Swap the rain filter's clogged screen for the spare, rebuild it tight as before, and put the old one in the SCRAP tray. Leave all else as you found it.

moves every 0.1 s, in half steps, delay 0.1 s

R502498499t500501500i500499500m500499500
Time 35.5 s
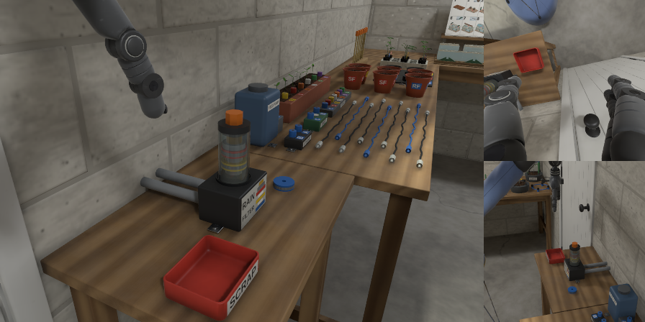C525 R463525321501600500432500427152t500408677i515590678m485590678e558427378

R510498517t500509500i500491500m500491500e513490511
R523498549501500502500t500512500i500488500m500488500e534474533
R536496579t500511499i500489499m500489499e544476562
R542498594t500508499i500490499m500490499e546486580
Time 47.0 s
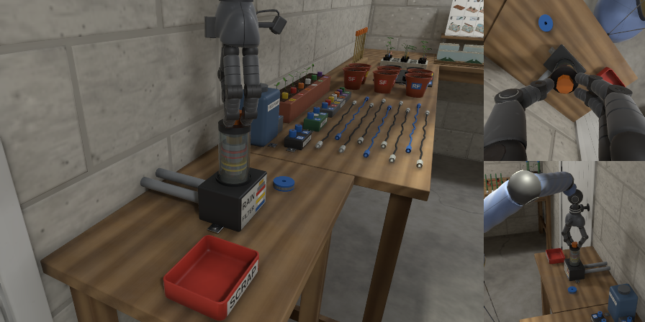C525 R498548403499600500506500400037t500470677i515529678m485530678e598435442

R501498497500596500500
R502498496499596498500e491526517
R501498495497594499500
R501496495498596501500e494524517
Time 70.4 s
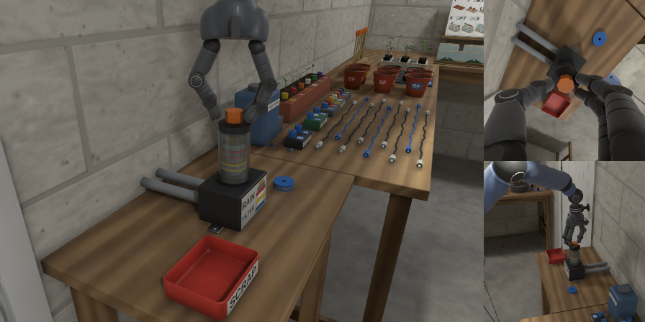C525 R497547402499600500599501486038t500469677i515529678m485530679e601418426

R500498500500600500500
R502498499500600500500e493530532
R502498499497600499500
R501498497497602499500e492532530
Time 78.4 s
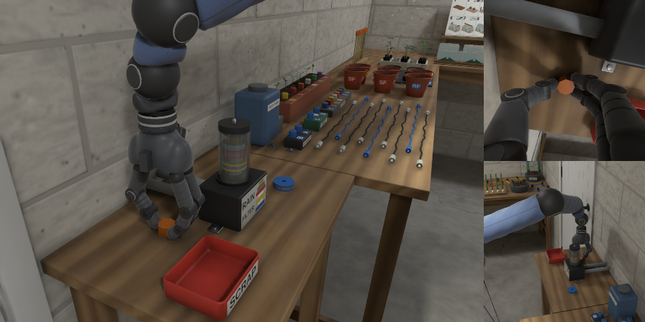C525 R468594384500600500594500467021t500478677i515521678m485522678e559462428

Rt500505499i500497500m500495499
Rt500499500i500501500m500501500
Rt500498500i500502500m500502500
Rt500497500i500503500m500503500
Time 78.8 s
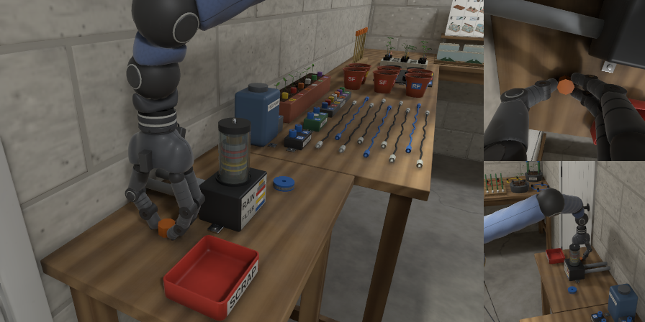C525 R468594384500600500594500467024t500476677i515522678m485523679e559462428

Rt500497500i500504500m500504500
Rt500492500i500509500m500509500
Rt500485500i500516500m500515500
Rt500481499i500519500m500518499
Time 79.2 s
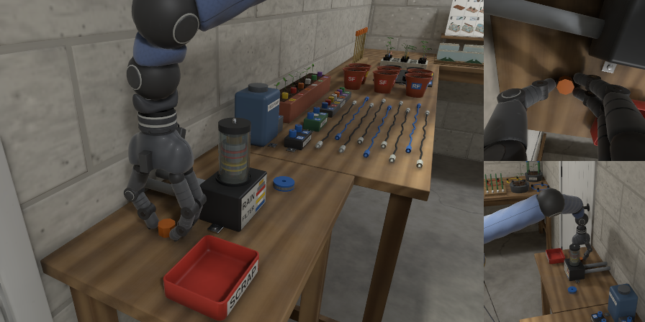C525 R468594384500600500594500467048t500464677i515534678m485535679e559462428

hold
hold
Rt500498500m500503500
hold
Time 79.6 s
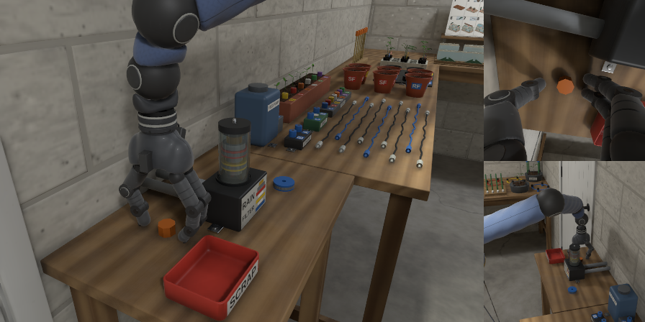C525 R468594384500600500594500467069t500454676i515544678m485545678e559462428

R499482498
R501460497
R502434496500514500500
R503416498500536500500
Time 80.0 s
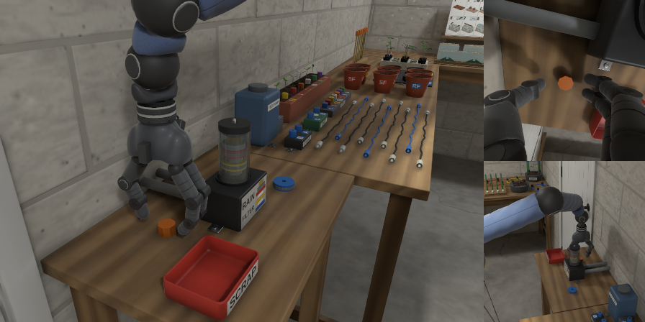C525 R468587384500600500593500463069t500454676i515544678m485545678e561459428

R509406504500550500500e524464502
R516402507500556500500
R526402512500558500500
R537408520499558498500e544462516
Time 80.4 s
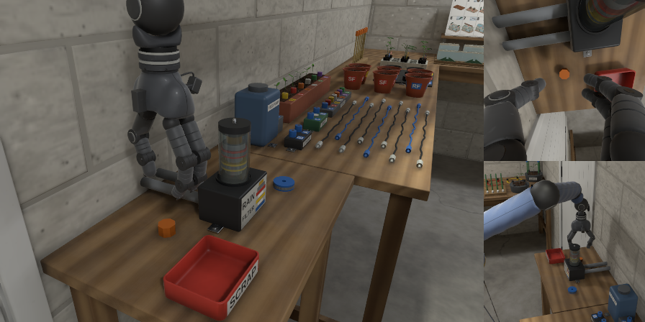C525 R472564387499600500566501425069t500454676i515545678m485545678e569450430

R549416527499556498500e556442508
R560426534499556498500e564448518
R569436538499558498500e572450522
R572444543499558498500e574454523
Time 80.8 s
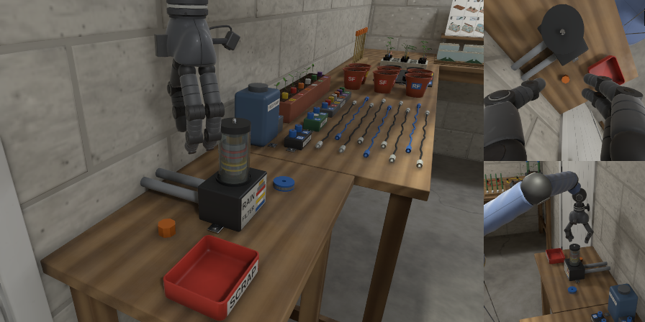C525 R484550394499600500534500406069t500454676i515545678m485545678e585438434

R571458541499556498500e571474532
R568480539499554498500e562492537
R547516528501546497500e537496522
R520552509501538497500e501514513
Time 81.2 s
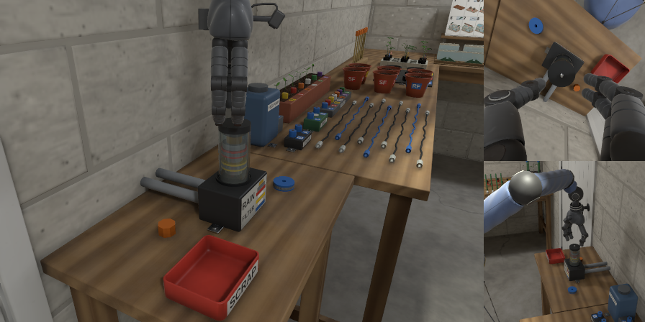C525 R497546403499600500495500400069t500454676i515545678m485545678e598433441

R502566496501526497500e481532516
R498554497500512500500e481534516
R499530498
hold
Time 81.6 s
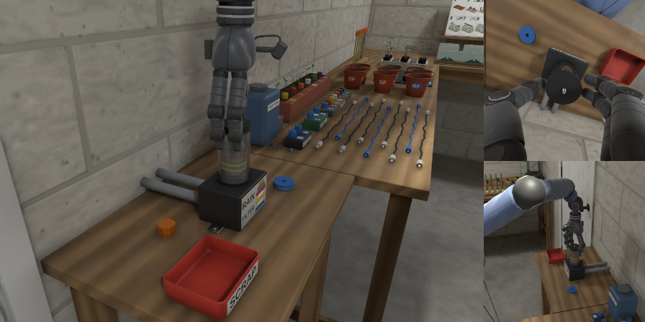C525 R497558403500600500482500402069t500454676i515545678m485545678e595439444

R502498496
hold
Rt500501500i500499500m500499500
Rt500505500i500495500m500495500
hold
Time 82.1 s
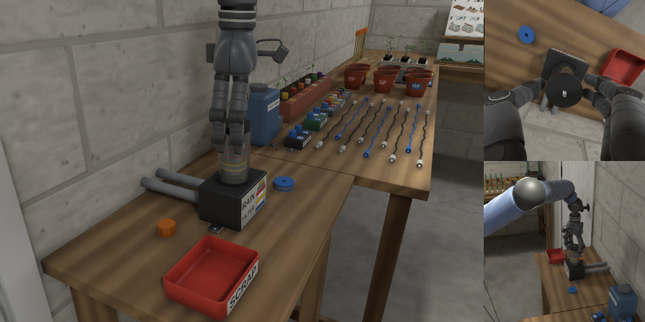C525 R498558403500600500483500401068t500454677i515544678m485545678e596439444

Rt500505500i500495500m500495500
Rt500505500i500495500m500495500
Rt500505500i500495500m500495500
Rt500505500i500495500m500495500
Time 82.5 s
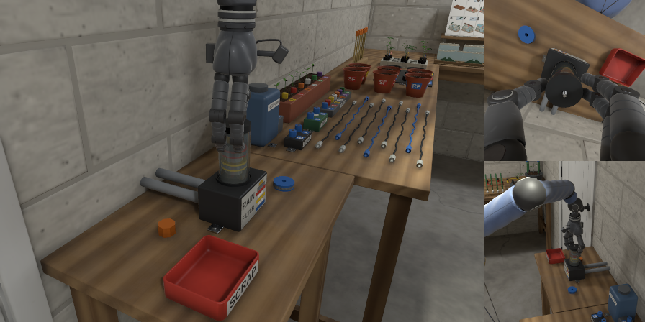C525 R498558403500600500483500401054t500461677i515537678m485538678e596439444

Rt500501500i500495500m500495500
Ri500501500m500495500
Rt500504499i500498499m500498499
Rt500510498i500495499m500496499
Rt500514497i500491498m500493498
Ri500491498m500491498
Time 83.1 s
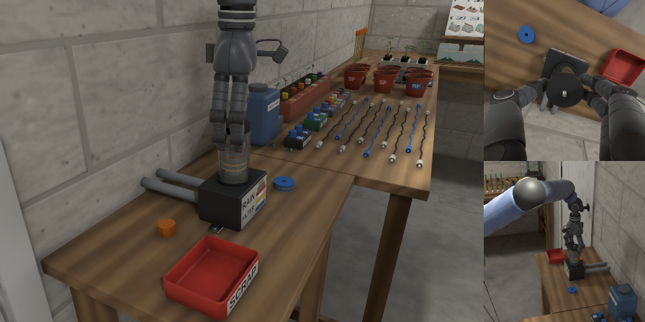C525 R498558403500600500483500401051t500463676i515536678m485536678e596439444

R501476497i500490498
R500444496t500512497
R500412496502500499500m500491498
R502394496e522448466
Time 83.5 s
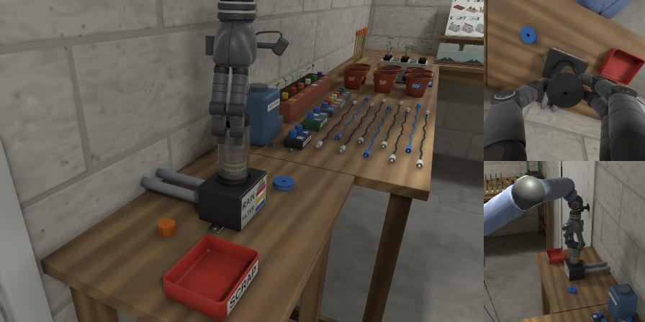C525 R498550403499600500483500401050t500463676i515536678m485536678e598434441

R500388496e524444462
R501390497e522450463
R502418520500506500500e528450465
R511458557500514500500e533464481
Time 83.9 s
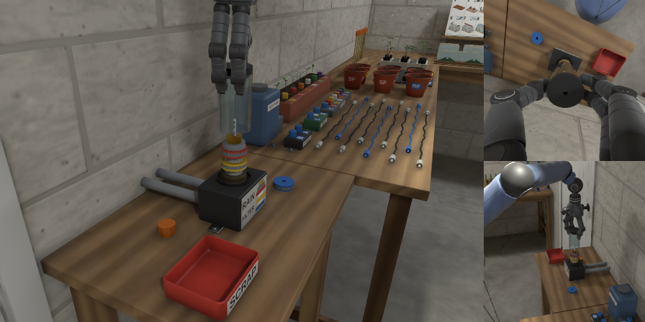C525 R498528403500600500483500402050t500463676i515536678m485536678e605422433

R518494585500520500500e532494514
R521524597500522500500e525522538
R520546595500522500500e517536548
R516562586502522499500e509544550
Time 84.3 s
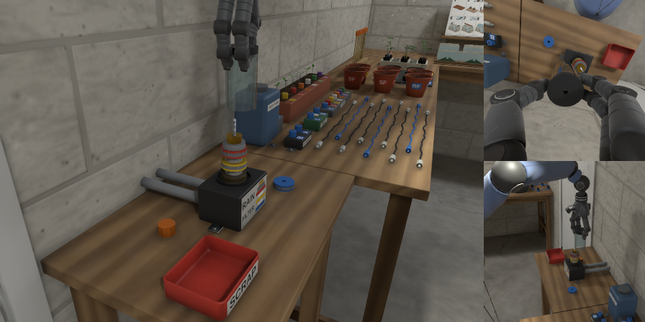C525 R501529422500600500468500405050t500463676i515536678m485535678e611424439

R514576566502524499500e502550550
R510592548502524499500e496564556
R508602533503522501500e489576560
R504606523501522502500e486576555
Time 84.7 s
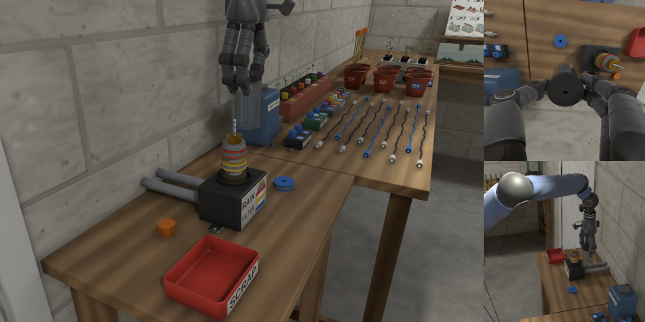C525 R504547436501600500452500412050t500463676i515536678m485535678e611437451

R503604512501522502500e483570543
R503600505501520502500e481564535
R500584500500516500500e481554527
R499560498
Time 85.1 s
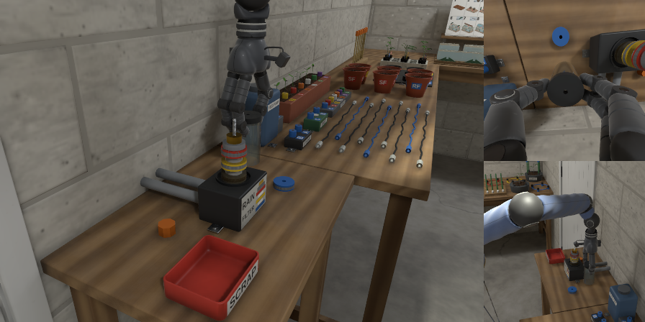C525 R505570439500600500439500421050t500463676i515536678m485536678e607450458

R500534496
hold
hold
R501500497
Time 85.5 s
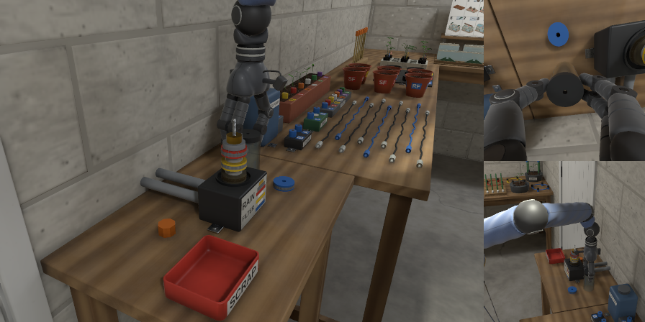C525 R505576439500600500437500422050t500463676i515535678m485535678e606453460

R499498498
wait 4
Rt500507498i500495499m500495499
Rt500501500i500499500m500499500
Rt500499500i500501500m500501500
Rt500498500i500503500m500503500
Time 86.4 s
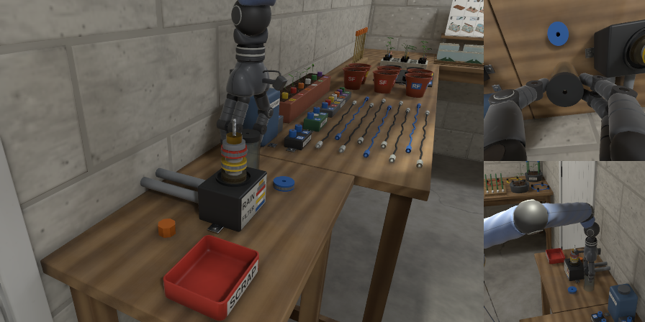C525 R505576439500600500437500422052t500461677i515536678m485536678e606453460

Rt500497500i500504500m500504500
Rt500494500i500506500m500507500
hold
hold
hold
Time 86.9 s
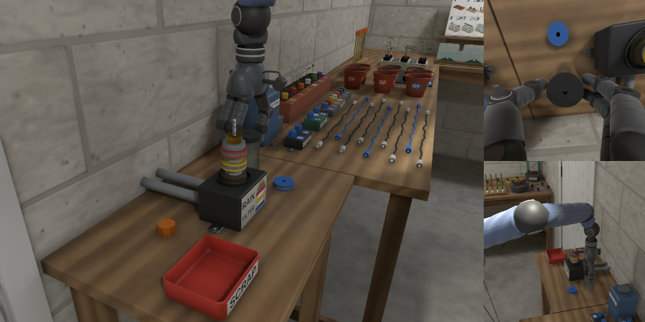C525 R505577439500600500438500422064t500456676i515542678m485542678e606453460

hold
R501488497
R501470497
R502452496
